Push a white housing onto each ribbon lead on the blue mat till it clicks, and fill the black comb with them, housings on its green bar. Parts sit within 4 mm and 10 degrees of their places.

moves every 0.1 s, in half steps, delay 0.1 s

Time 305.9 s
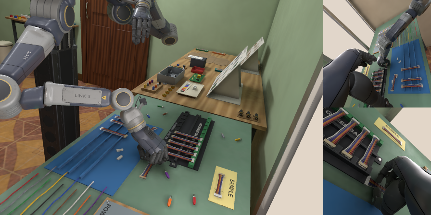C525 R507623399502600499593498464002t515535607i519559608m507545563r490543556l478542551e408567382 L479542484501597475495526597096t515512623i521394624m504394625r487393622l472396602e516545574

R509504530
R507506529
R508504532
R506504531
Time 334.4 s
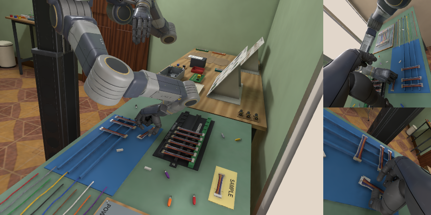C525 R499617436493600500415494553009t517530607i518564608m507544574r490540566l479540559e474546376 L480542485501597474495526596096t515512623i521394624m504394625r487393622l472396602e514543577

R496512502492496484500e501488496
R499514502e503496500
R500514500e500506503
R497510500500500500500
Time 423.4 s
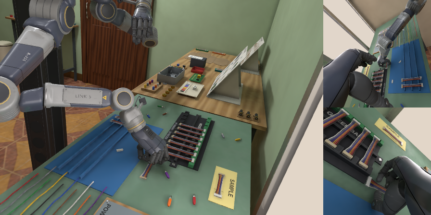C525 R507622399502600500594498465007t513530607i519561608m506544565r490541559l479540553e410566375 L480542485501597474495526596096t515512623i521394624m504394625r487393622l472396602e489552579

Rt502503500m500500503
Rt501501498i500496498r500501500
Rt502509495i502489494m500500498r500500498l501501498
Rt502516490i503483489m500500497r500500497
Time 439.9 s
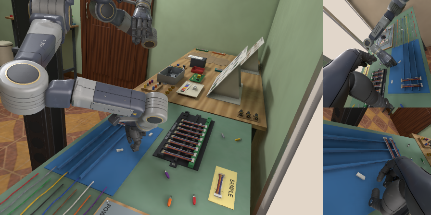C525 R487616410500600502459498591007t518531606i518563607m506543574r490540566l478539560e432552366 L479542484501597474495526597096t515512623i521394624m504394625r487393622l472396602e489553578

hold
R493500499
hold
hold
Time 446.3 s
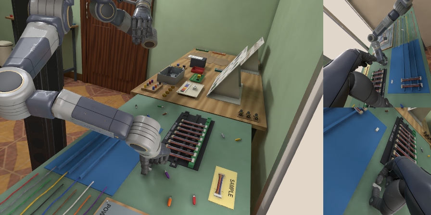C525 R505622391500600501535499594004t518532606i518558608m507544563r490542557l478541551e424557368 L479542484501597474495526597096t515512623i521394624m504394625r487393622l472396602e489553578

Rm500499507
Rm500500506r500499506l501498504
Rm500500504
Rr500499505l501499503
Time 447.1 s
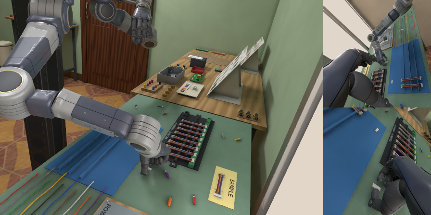C525 R505621391501600501535499594008t518530606i518563608m507543574r490540566l479539559e424556367 L479542484501597474495526597096t515512623i521394624m504394625r487393622l472396602e489553578

R497480500
R494476511e495486493
R485462524e485482490
R475458542e474488494
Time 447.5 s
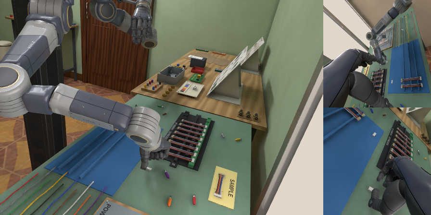C525 R503615393501600501535499594008t518530606i518563608m507543574r490540566l478539560e421554366 L480542484501597474495526597096t515512623i521394624m504394625r487393622l472396602e489553578

R464470562e467498499
R457484574e466504503
R455494579e466508506
R455498582e471508507
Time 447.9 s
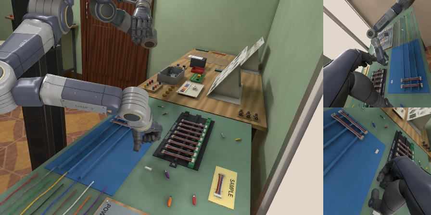C525 R496611405501600501535499594008t518530606i518563608m507543574r490540566l478539560e416554366 L479542485501597474495526597096t515512623i521394624m504394625r487393622l472396602e489553578

R453498581e474510507
R453498581e476510506
R452500583e481510507
R452500583e486510507
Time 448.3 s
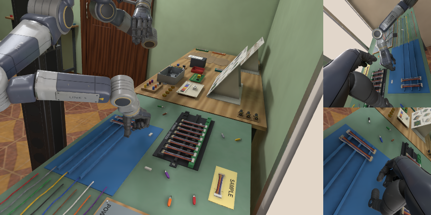C525 R485611426501600501535499594008t518530606i518563608m507543574r490540566l478539560e409556368 L479542485501597474495526597096t515512623i521394624m504394625r487393622l472396602e489553578

R453498581e491512508
R455498579e496514507
R456498575e501516508
R462506565e504518508
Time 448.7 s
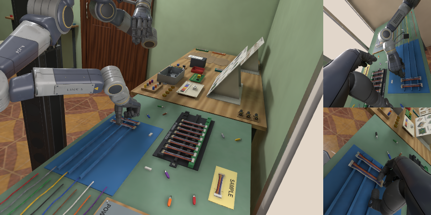C525 R475611443501600501535499594008t518530606i518563608m507543574r490540566l478539560e408559370 L479542485501597474495526597096t515512623i521394624m504394625r487393622l472396602e489553578

R472520549
R480524533
hold
hold
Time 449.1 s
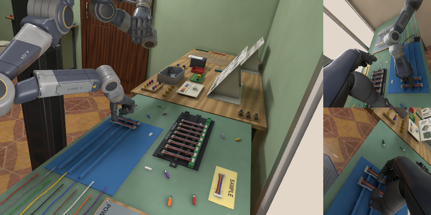C525 R471614451500600501535499594008t518530606i518563608m507543574r490540566l478539560e408562371 L479542485501597474495526597096t515512623i521394624m504394625r487393622l472396602e489553578

hold
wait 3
R498502499
hold
hold
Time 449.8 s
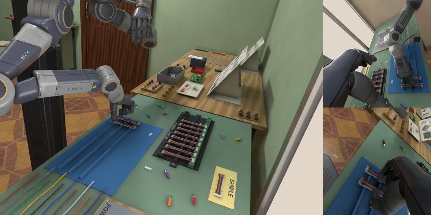C525 R471614450501600501535499594008t518530606i518563608m507543574r490540566l478539560e408562372 L479542485501597474495526597096t515512623i521394624m504394625r487393622l472396602e489553578

hold
R488506505500504500500
R478516511
R484518510501502498500
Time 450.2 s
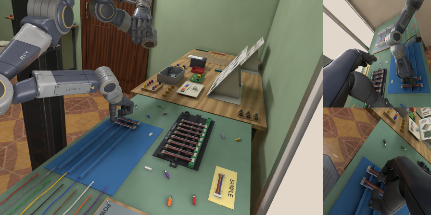C525 R470616451500600501537499593008t518530606i518563608m507543574r490540566l478539560e407562372 L480542485501597474495526597096t515512623i521394624m504394625r487393622l472396602e489553578

R493516505
R497514500
R500510500
R500504500
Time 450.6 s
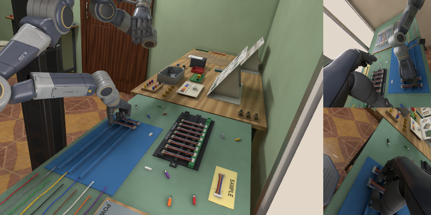C525 R468619451501600502537498593008t518530606i518563608m507543574r490540566l478539560e405562373 L479542485501597474495526597096t515512623i521394624m504394625r487393622l472396602e489553578

hold
hold
R497500500
R499502502
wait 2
Rt499504500i500496500
Rt500505500
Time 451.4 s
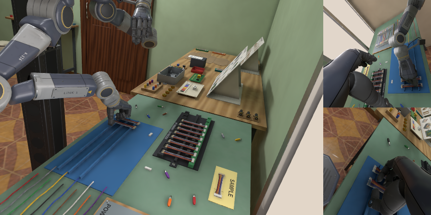C525 R468620452501600502537498593008t518530606i518563608m507543574r490540566l478539560e405563373 L479542485501597474495526597096t515512623i521394624m504394625r487393622l472396602e489553578

Ri501495500
Rt500503500
Rt500499500i500499500
Rt501505496i501493496m500500499r500500498l501501499
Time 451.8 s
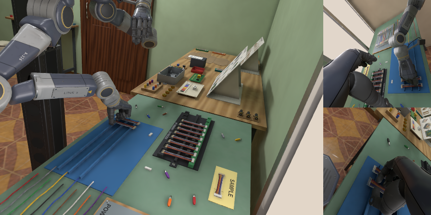C525 R468620452501600502537498593003t518534607i519559608m507543574r490540566l478539560e405563373 L479542485501597474495526597096t515512623i521394624m504394625r487393622l472396602e489553578

Rt502512493i503487492m500500497r500500497l501500497
Rt502517490i504483489l501500497
Ri501484490m500500497r500500497l501500497
Ri498483490m500500497r500500497l501501497
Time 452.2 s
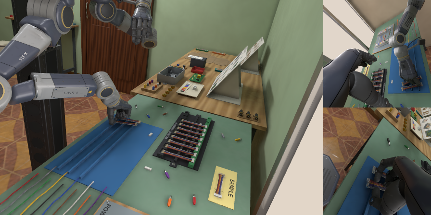C525 R468620452501600502537498593003t517534606i521559608m507543571r490540564l479539557e405563373 L479542485501597474495526597096t515512623i521394624m504394625r487393622l472396602e489553578

R498500499t503514492i502486492m500500497
R498496499m500500497r500500497l500500498
R497492500t502513493i503487493m500500497l500500498
R499486502t500511494i502490494m500500497r500501497l500500498
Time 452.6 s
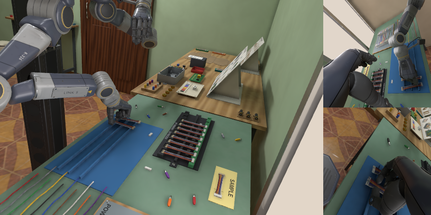C525 R468619451501600502537498593002t519533606i518558608m507543568r490540560l479540554e405563373 L479542485501597474495526597096t515512623i521394624m504394625r487393622l472396602e489553578

R499482502t500509496i502492496m500500497r500501497l500501498
R499488502t500508496m500500497
Ri501493496m500501498r500501498l500501499
R497498500l500501499
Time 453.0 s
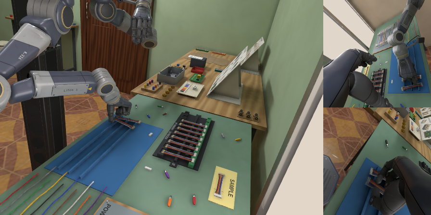C525 R468617451501600502537498593002t518533607i519558608m507544563r490541557l478541552e405562372 L479542485501597474495526597096t515512623i521394624m504394625r487393622l472396602e489553578

Rm500502499r500502499
hold
Ri501494497
Rt500507496
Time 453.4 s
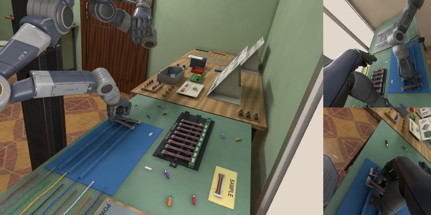C525 R468617451501600502537498593003t518533607i518558608m507545562r490543556l478542551e405562372 L479542485501597474495526597096t515512623i521394624m504394625r487393622l472396602e489553578

hold
hold
hold
R499488502
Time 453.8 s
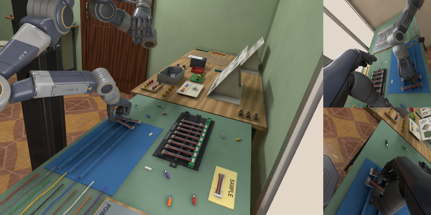C525 R468617451501600502537498593003t518534606i518558608m507545562r490543556l478542551e405562372 L479542485501597474495526597096t515512623i521394624m504394625r487393622l472396602e489553578

R499478502
R499470502
R498464499500502500500t500506497
R505456481500512500500e487492500
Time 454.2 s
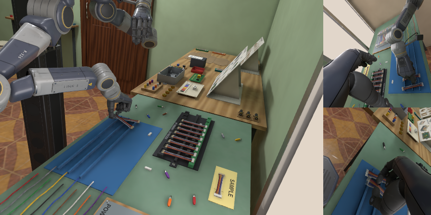C525 R468610451501600502537498593003t518534606i518558608m507545562r490543556l478542551e406561371 L480542485501597474495526597096t515512623i521394624m504394625r487393622l472396602e489553578

R516454462500524500500e470490501
R527466439500538500500e461470494
R534480422499550502500e463442479
R539492410499556502500e469428474
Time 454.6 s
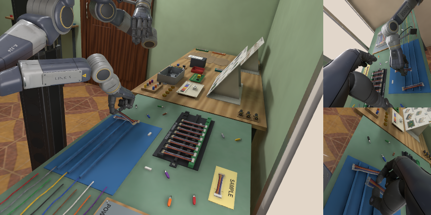C525 R473603441501600502557498582003t518534606i518558608m507545562r490543556l478542551e400557371 L479542485501597474495526597096t515512623i521394624m504394625r487393622l472396602e489553578

R542498405500560500500e475428477
R542500405498560499500e484436482
R541498404498560499500e484462494
R542498405500560500500e482504509
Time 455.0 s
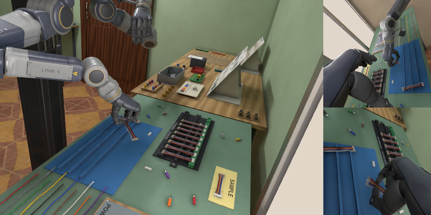C525 R482603420501600501587499549003t518534606i518558608m507545562r490543556l478542551e395542366 L479542485501597474495526597096t515512623i521394624m504394625r487393622l472396602e489553578

R542500405500560500500e487532515
R541500407499560502500
R541502407497560500500
R540514408498558499500
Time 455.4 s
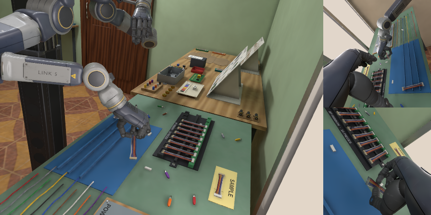C525 R492603399500600501600500506003t518534606i518558608m507545562r490543556l478542551e392546368 L479542485501597474495526597096t515512623i521394624m504394625r487393622l472396602e489553578

R536528416500554500500
R528536435499544502500
R521540455497532500500
R511536478498516499500
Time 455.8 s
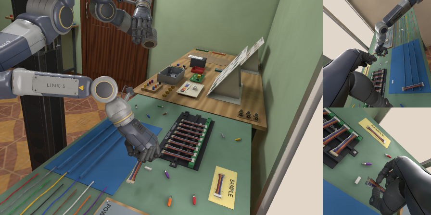C525 R499609382500600500595500469003t518534606i518558608m507545562r490543556l478542551e397556371 L479542484501597474495526597096t515512623i521394624m504394625r487393622l472396602e489553578

R501534496
R497536503
R497538503e504512508
R499532502
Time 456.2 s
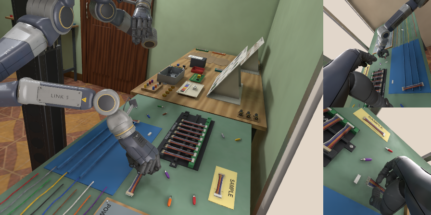C525 R500619380501600500594499465003t518534606i518558608m507545562r490543556l478542551e398562375 L479542485501597474495526597096t515512623i521394624m504394625r487393622l472396602e489553578

R499522502497500500500
R499510504489500504500
R499504504480500509500
R501500508474500510500
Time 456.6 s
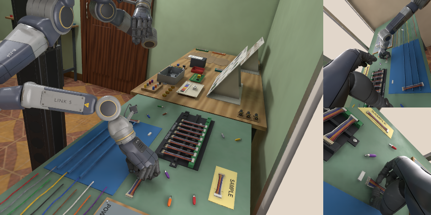C525 R500622380498600494594499465003t518534606i518558608m507545562r490543556l478542551e399564376 L479542484501597474495526597096t515512623i521394624m504394625r487393622l472396602e489553578

R502498507475500508500
R499498504485500506500
hold
hold
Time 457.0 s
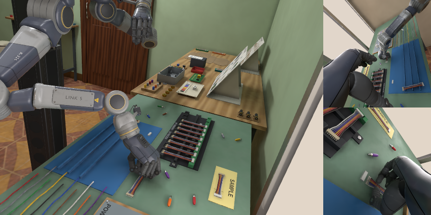C525 R500622380493598480594499465003t518534606i518558608m507545562r490543556l478542551e404567376 L480542485501597474495526597096t515512623i521394624m504394625r487393622l472396602e489553578

hold
hold
R503500505500502500500
R505500509500506500500
R504500508
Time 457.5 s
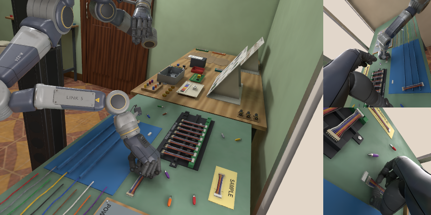C525 R501622381493598481593500464003t518534606i518558608m507545562r490543556l478542551e404567376 L479542485501597474495526597096t515512623i521394624m504394625r487393622l472396602e489553578

R501500506
R499498504
R499498504
hold
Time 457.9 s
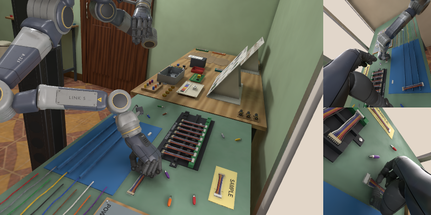C525 R501622382493598481593500462003t518534606i518558608m507545562r490543556l478542551e405568377 L479542485501597474495526597096t515512623i521394624m504394625r487393622l472396602e489553578

R500498503
hold
R497498503
R497498503
